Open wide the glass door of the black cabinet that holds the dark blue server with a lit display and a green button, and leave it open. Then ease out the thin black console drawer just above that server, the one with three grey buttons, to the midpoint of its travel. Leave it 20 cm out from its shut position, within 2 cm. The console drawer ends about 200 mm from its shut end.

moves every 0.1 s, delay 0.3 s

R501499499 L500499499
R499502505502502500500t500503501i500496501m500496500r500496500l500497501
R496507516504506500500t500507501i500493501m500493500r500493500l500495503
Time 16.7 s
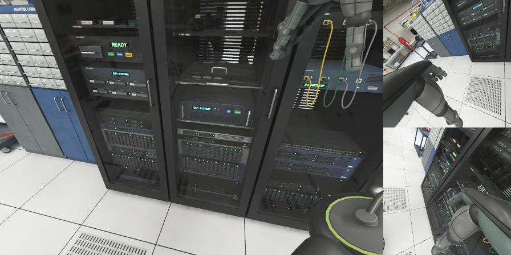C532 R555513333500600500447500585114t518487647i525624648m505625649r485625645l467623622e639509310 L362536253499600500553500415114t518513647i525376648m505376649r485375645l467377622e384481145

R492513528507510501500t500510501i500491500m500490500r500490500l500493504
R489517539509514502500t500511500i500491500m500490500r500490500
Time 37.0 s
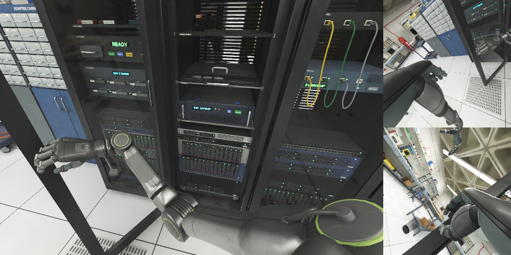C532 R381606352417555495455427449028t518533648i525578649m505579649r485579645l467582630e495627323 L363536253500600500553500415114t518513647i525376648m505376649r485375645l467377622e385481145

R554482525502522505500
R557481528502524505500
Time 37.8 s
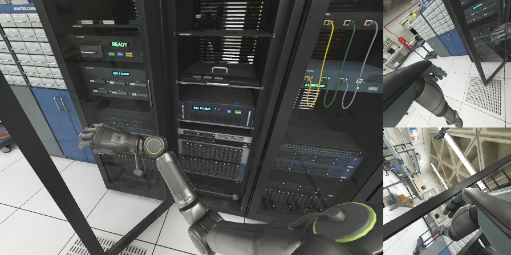C532 R411596370419547535443423470028t518533648i525578649m505579649r485579645l467582630e516643319 L363536253500600500553500415114t518513647i525376648m505376649r485375645l467377622e384481145

R560481532503525506500
R560481533503525506500
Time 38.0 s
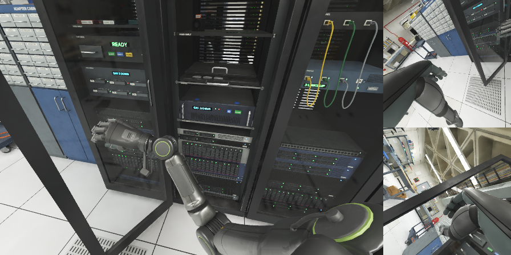C532 R421593376423544546442422478028t518533648i525578649m505579649r485579645l467582630e523645318 L363536253500600500553500415114t518513647i525376648m505376649r485375645l467377622e384481145

R559481533503525506500
R559481534503525506500
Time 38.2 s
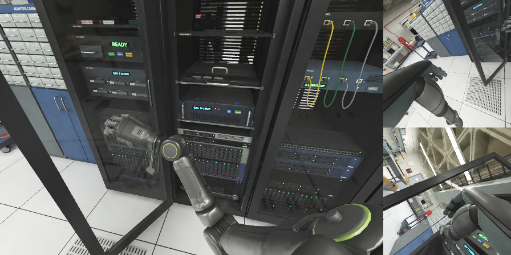C532 R430590382429542557441420485028t518533648i525578649m505579649r485579645l467582630e529647319 L363536253500600500553500415114t518513647i525376648m505376649r485375645l467377622e384481145

R559481534504525506500
R559482534504525506500
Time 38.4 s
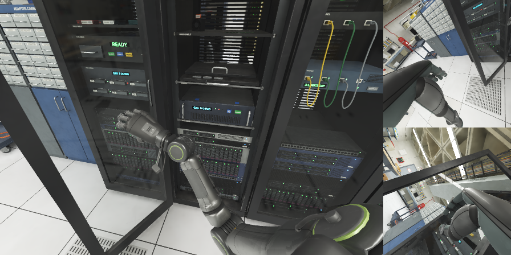C532 R440587387436539566443419492028t518533648i525578649m505579649r485579645l467582630e535648320 L363536253500600500553500415114t518513647i525376648m505376649r485375645l467377622e384481145

R559483535504525507500
R559483535504526507500
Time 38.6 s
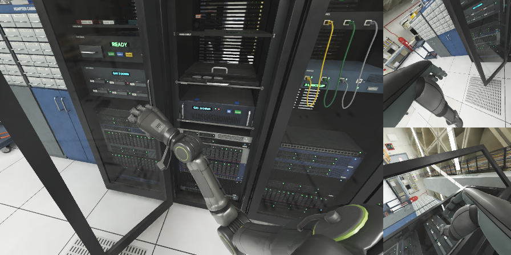C532 R450584393444536575444417498028t518533648i525578649m505579649r485579645l467582630e540648321 L363536253500600500553500415114t518513647i525376648m505376649r485375645l467377622e384481145

R559483536505526507500
R558483537505526507500
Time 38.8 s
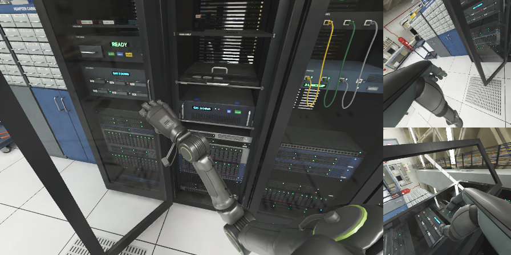C532 R460581399453533582447415504028t518533648i525578649m505579649r485579645l467582630e546647323 L363536253500600500553500415114t518513647i525376648m505376649r485375645l467377622e384482145

R558484538505525507500
R557485539505525508500
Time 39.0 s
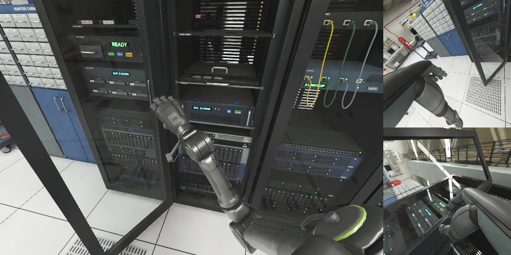C532 R470578405464529588452413509028t518533648i525578649m505579649r485579645l467582630e550647325 L363536253500600500553500415114t518513647i525376648m505376649r485375645l467377622e384482145

R557486540505525508500
R557487541505525508500
